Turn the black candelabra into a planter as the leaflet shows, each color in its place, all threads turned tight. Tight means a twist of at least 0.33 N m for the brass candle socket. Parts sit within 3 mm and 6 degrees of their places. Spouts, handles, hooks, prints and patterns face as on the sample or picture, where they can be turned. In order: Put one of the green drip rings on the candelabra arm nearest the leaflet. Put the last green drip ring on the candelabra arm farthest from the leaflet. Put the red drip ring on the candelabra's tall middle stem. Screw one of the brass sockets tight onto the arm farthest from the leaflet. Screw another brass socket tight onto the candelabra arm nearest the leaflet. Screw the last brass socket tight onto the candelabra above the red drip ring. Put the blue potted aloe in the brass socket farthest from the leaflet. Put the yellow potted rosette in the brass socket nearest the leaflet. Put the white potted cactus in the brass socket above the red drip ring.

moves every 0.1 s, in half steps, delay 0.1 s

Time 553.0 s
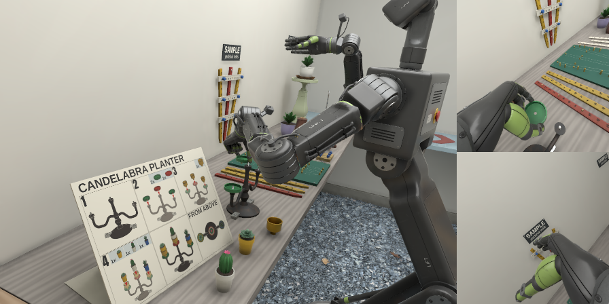C517 R564491620404524484481487597096t515488623i521606624m504606625r487607622l472604602e648543635 L522591553531591527564501424032t515486625i515422625m506456563r490458556l478458551e533560447

L529492442499476498500
L520512460499484498500
L510514480
L504504495
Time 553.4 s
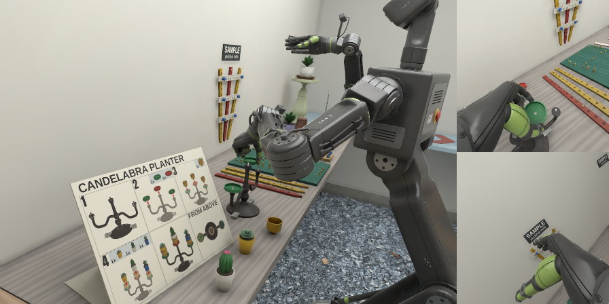C517 R564491620404524484481487597096t515488623i521606624m504606625r487607622l472604602e648543635 L527590542527591532576500435032t515486625i515422625m506456563r490458556l478458551e537553434

hold
hold
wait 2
L504498499
hold
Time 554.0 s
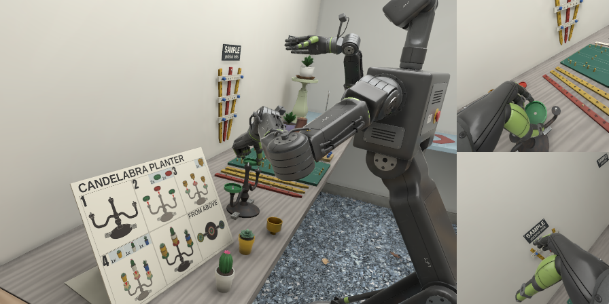C517 R564491620404524484481487597096t515488623i521606624m504606625r487607622l472604602e647543635 L527590542527591532576500435032t515486625i515422625m506456563r490458556l478458551e538552433

hold
L504498502
L509500508
L516500518
L523502528
